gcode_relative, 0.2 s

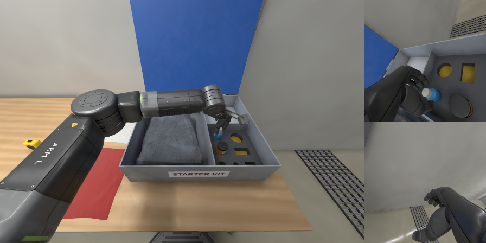R 399 -528 332, 24 -20 -95, 73 -61 31, 78, tips 15 0 124, 21 93 126, 4 93 125, -13 93 122, -27 92 108. L 501 -174 120, 0 1 -100, -71 70 1, 39, tips 15 -20 125, 22 -74 126, 4 -73 125, -12 -73 122, -27 -75 109. Base. Head 0 38. Camera 127 -3 524, 72 0 -69, 0 -100 0

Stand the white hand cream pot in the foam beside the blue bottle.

T2 G91 G1 X-0.1 Y-0.1 Z10.8 A-0.4 B0.1 C0.0 S40.5
T2 M100 (thumb) 0.2 1.0 0.0
T2 M100 (index) -1.0 -1.4 0.0
T2 M100 (middle) 0.0 -1.4 0.0
T2 M100 (ring) -0.1 -2.1 0.1
T2 M100 (little) 0.1 -1.6 0.0
